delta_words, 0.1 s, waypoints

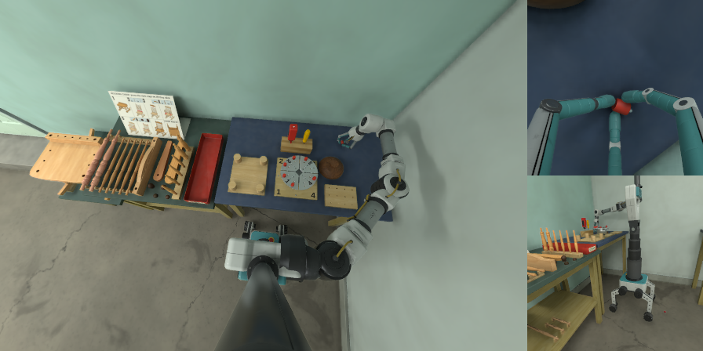R 512 999 609, -3 98 20, -18 -20 96, 15, tips 0 -7 200, 14 8 200, -16 9 200. Base. Camera 1852, -1 93 36, 100 1 0

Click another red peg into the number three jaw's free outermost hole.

R up 4 away 1 tipaway 0 close 14t500507498i491495497m509495497 B500500500
